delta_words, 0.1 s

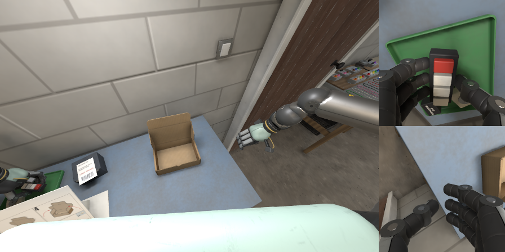R 266 544 313, -38 92 3, -92 -38 -7, 7, tips 0 -13 145, 23 12 146, 0 12 146, -23 12 146. L -717 627 136, -13 99 1, -7 0 -100, 30, tips 0 24 145, 23 -23 146, 0 -23 146, -23 -23 147. Base. Head -3 52. Camera 704, 0 79 62, 100 0 0

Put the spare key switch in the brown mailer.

R right 0 tipaway 0 open 1t500500500i500500500m500500500r500500500 L right 38 up 28 away 18 tipaway 1 cw 5 tipright 1 close 15t500491498i500504499m500504499r500504498 B500500500 E499499
